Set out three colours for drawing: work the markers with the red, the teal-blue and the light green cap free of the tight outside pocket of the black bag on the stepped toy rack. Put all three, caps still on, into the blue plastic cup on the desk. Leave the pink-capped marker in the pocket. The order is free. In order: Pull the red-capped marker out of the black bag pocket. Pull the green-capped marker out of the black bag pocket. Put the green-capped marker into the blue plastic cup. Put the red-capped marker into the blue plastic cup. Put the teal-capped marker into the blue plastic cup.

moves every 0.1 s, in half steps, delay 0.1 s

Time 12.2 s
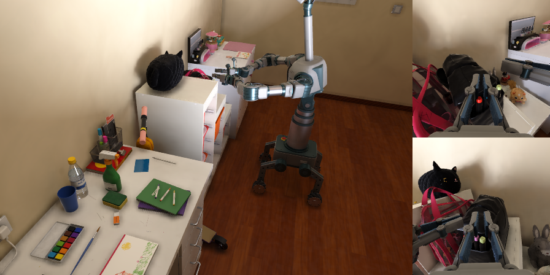C535 R526722790402490483481521596007e638722854 L521723770428511569569521569007e574700656

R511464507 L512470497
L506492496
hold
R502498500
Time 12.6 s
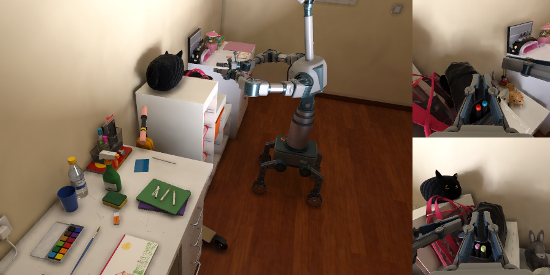C535 R528713792402491484482521596009e639716857 L523716771428511569570521569009e574694656

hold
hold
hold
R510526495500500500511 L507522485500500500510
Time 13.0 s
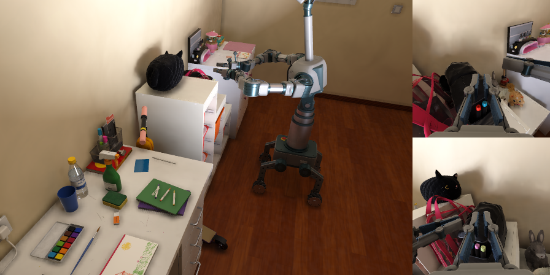C535 R528714792402491484482521596009e639716857 L522716771428511569570521569009e574694656

R519556489 L510548469
R519574485498500502500 L511564463
R515574485 L509566467500500500500
R511574485 L504568472
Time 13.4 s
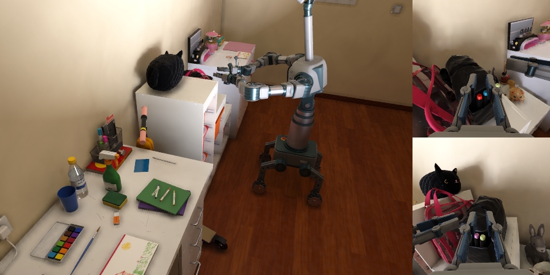C535 R531724790402490484482521596020e641724856 L524724766428511569569521569019e575701651

R505568484 L502564478
R499560484e496536480 L499556484
R499548486 L499546488
R501524492 L501524492
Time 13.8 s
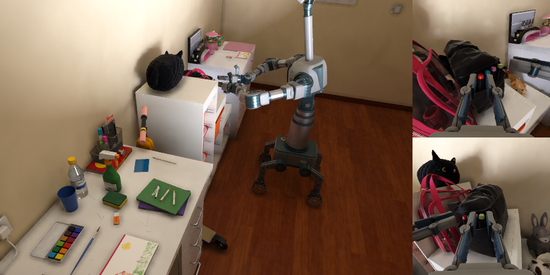C535 R532740787402490484482522596020e641734852 L524739761428511569569521569019e577711648

R502508498 L502506496
hold
hold
hold
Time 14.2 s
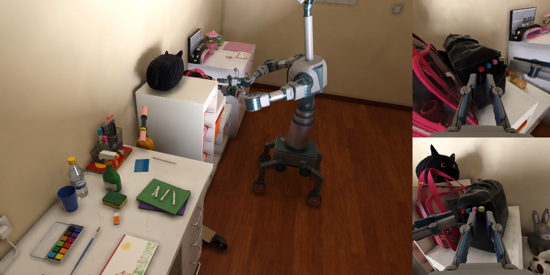C535 R532743786402490484482521596020e641736851 L524743760428511569569521569019e577714647

hold
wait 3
R490496499 L491500511
R478496496 L480502523
R474496496 L478502522
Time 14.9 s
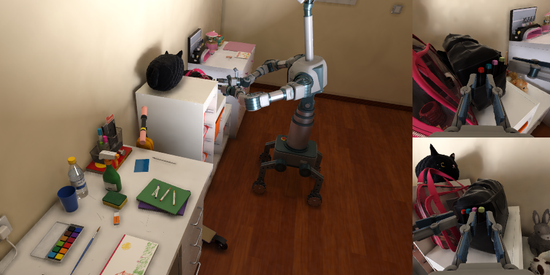C535 R530743786402490484482521596020e641736851 L522743762428511569569521569019e577714648

R480496496 L483500515
R486494497 L491498511
R490494497 L493496508
R492496499 L496496506
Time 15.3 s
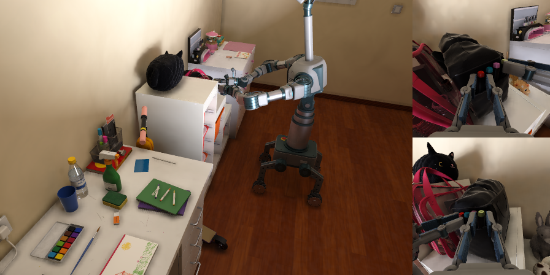C535 R525743785402490484482521596020e638736848 L518744765428511569569521569019e576715653

R496496498 L498496506
hold
R500496500
R500498500500498500490 L500498500498500500490
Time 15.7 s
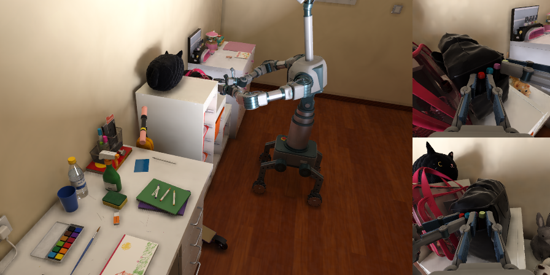C535 R524743785402490484482521596020e637736847 L518744766428511569569521569019e575715654

hold
L500498500500500500500
hold
R504496500500500500494
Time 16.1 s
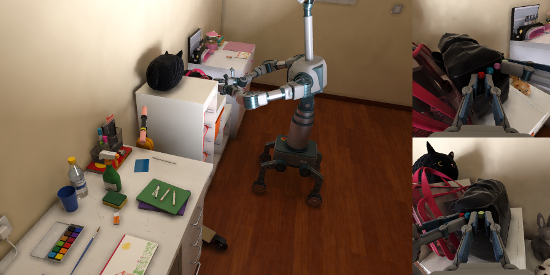C535 R524743785402490483481522596014e637736847 L517744766428511569569521569014e575715654

R502496500500500500494 L502496500500500500494
hold
hold
hold
R504492500 L504492500
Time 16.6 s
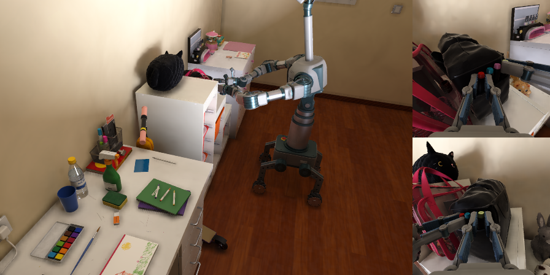C535 R524743785402490483481522596014e637736847 L517744766428512569569521569014e575715654

R506488500 L506488500
R508486501 L506486500
R508484501 L506486500
R506484502 L504484502
